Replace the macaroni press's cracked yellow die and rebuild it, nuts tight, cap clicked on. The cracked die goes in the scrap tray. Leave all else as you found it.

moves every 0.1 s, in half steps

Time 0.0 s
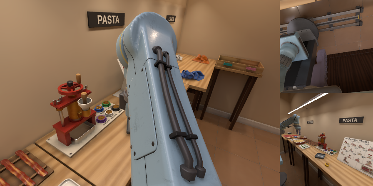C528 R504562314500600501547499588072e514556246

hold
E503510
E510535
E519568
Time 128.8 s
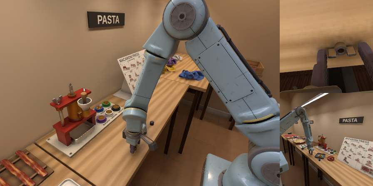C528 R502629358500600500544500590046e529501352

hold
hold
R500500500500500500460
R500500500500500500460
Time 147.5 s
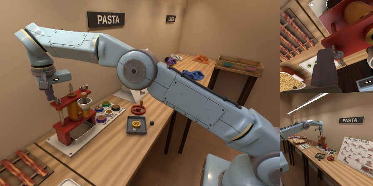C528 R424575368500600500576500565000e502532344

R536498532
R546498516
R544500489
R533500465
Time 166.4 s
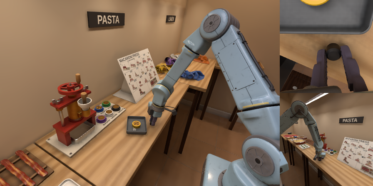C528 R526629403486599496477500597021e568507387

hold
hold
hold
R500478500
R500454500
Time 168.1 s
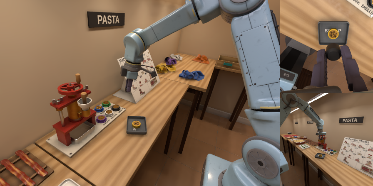C528 R491574393487599497477500597021e565488363

R415444477
R410446475
R409450474
R407452475
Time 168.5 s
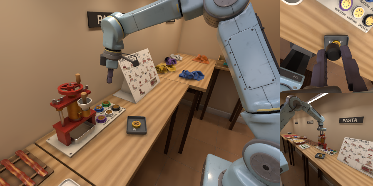C528 R471562387487599497477500597021e554491361

R406454477
R405460475
R402466473
R405474473
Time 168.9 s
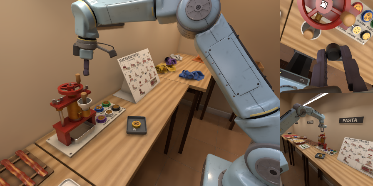C528 R450554382487599497477500597021e537499359

R417490476500502503500
R432510482
R457528490
R479536496500500500500
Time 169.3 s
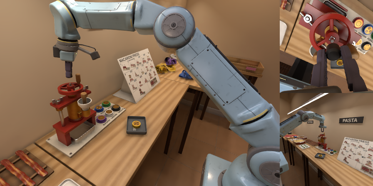C528 R438557378486599497478500597021e524509356

R496524502
hold
hold
R501498499
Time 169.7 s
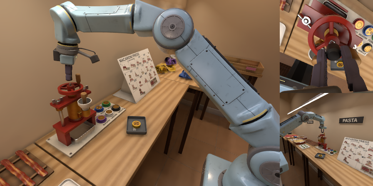C528 R437559378486599497478500597021e523510357

hold
R501504499
R501508499
R500510500
R500510500
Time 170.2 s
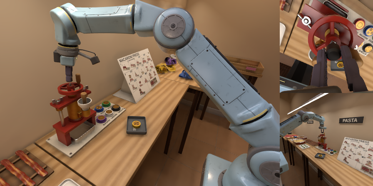C528 R438561378486599497478500597021e523510357

R500512500
R500510500
R500510500
R500510500
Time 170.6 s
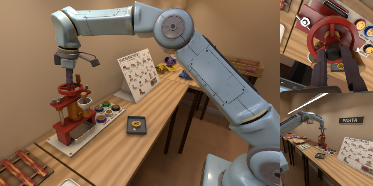C528 R438563378486599497478500597021e524510358

R500510500
R500512500
R500512500
R500510500
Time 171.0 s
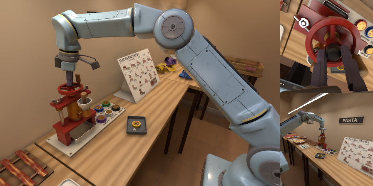C528 R438565378486599497478500597021e524510358

R500512500
R500518500
R500522500
R500526500
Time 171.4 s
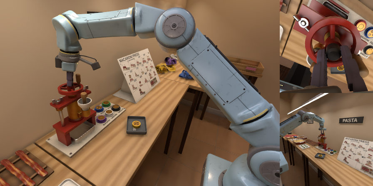C528 R438565378485599498478499597021e524510358

R497528500
R497502500499500499500
hold
hold
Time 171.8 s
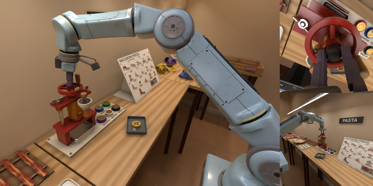C528 R437566378485599497478499598021e524510358

hold
hold
hold
R500500497499500499510
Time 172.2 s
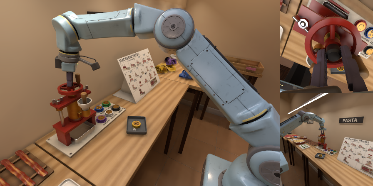C528 R437566378485599497478499598021e524510358

R501500496
R501500496
R501496496
R500480497
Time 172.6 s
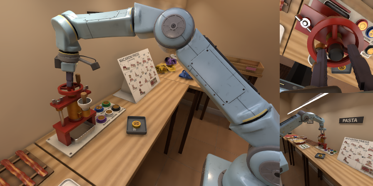C528 R438565377486599497478500598031e524510358

R500464500
R506450500
R513446501
R537456502
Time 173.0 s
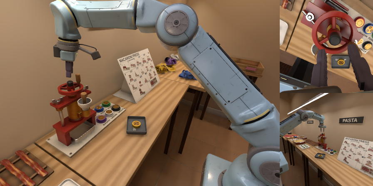C528 R440554377486599497478500597031e525508356

R564470503501500499540
R586484502501500499540
R599496501500498500540
R603504502
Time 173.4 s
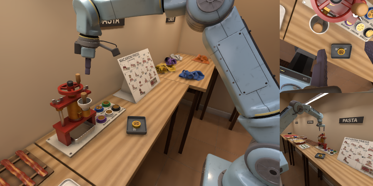C528 R459552378486599497477500597062e541494355

R600508502
R586510502
R567510503
R534506502
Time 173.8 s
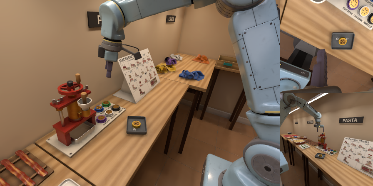C528 R476554378486599497477500597072e557484352

R511502500
hold
hold
hold
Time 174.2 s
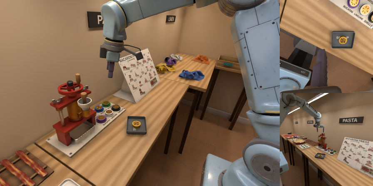C528 R476554378486599497477500597072e558484351

hold
hold
hold
hold
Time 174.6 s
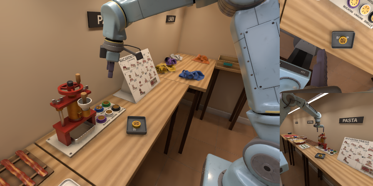C528 R476554378486599497477500597072e558484351

done
